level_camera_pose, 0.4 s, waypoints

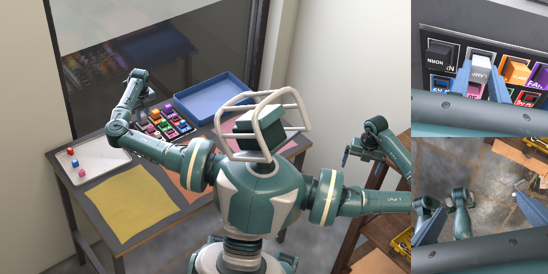R 606 1340 1222, 0 100 0, 95 0 -31, 110. L -222 1432 1576, 0 100 1, 81 0 59, 27. Base. Camera 1493, 2 70 71, 100 -3 0
R651835556500600500595500469110 L444858644500600501581500559027 B500500500

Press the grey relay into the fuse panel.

R651835556500600500595500470110 L445859644500600501581500559001
